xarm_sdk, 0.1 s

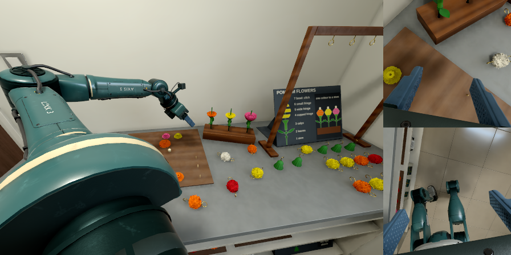R 388 -151 374, 0 0 -100, 0 -100 0, 110. L 395 549 173, 58 -3 -81, -4 -100 1, 65. Base. Head 55 32. Camera 81 73 497, 49 69 -54, 82 -58 0
right.set_servo_cartesian([388.1, -151.3, 374.2, 180.0, 0.1, 0.0])
right.set_gripper_position(850)
left.set_servo_cartesian([394.8, 549.0, 173.0, 179.1, -35.7, -1.7])
left.set_gripper_position(505)
base.move(0.0, 0.0, 0.0)
head.move(54.7, 32.4)

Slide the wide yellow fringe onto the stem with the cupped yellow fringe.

right.set_servo_cartesian([388.1, -151.2, 374.2, 180.0, 0.0, 0.0])
left.set_servo_cartesian([349.0, 569.3, 148.0, 179.3, -35.6, -3.3])
base.move(0.1, 0.1, 0.0)
